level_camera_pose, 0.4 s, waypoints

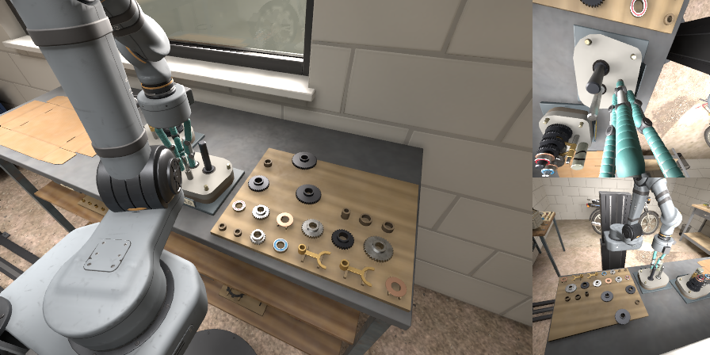R -235 448 519, 0 100 -1, 46 -1 -89, 18. Base. Camera 557, -3 70 71, 100 4 0
R441612380500600499546499411018 B500500500

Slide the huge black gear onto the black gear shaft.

R441599380500600499547499412018 B500501500
